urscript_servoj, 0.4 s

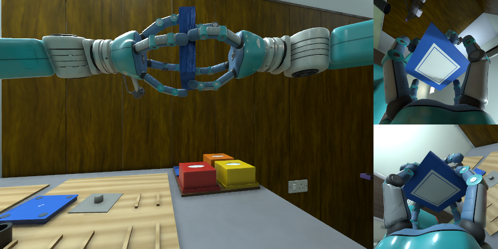R joints 90 64 -72 108 10 26 -83, 450 -14 377, 2 100 0, -12 0 -99, 98, tips 0 -57 124, 54 0 124, 0 55 124, -55 0 124. L joints 76 57 -54 107 -22 27 23, 449 10 375, 1 -100 1, 100 1 8, 123, tips 0 69 123, 68 0 123, 0 -68 124, -70 0 123. Torso joints 381. Base. Head 0 0. Camera 168 0 245, 100 0 0, 0 -100 0
servoj([1.5639, 1.1098, -1.2595, 1.8792, 0.1714, 0.4499, -1.4411]) # right
rq_move(57) # right
set_thumb([0.000, -0.057, 0.124]) # right
set_index([0.054, 0.000, 0.124]) # right
set_middle([0.000, 0.055, 0.124]) # right
set_ring([-0.055, 0.000, 0.124]) # right
servoj([1.3301, 1.0004, -0.9340, 1.8664, -0.3861, 0.4755, 0.3956]) # left
rq_move(5) # left
set_thumb([0.000, 0.069, 0.123]) # left
set_index([0.068, 0.000, 0.123]) # left
set_middle([0.000, -0.068, 0.124]) # left
set_ring([-0.070, 0.000, 0.123]) # left
set_torso([0.381])
set_base([0.000, 0.000, 0.0000])
set_head([0.0011, 0.0016])

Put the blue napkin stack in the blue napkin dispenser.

rq_move(88) # right
set_thumb([0.000, -0.051, 0.125]) # right
set_index([0.039, 0.001, 0.124]) # right
set_middle([0.000, 0.037, 0.123]) # right
set_ring([-0.040, 0.001, 0.125]) # right
servoj([1.3159, 1.0161, -0.9208, 1.8713, -0.3800, 0.4900, 0.3908]) # left
rq_move(4) # left
set_index([0.068, 0.000, 0.124]) # left
set_middle([0.000, -0.068, 0.123]) # left
set_ring([-0.069, 0.000, 0.124]) # left
set_base([0.000, 0.000, 0.0007])
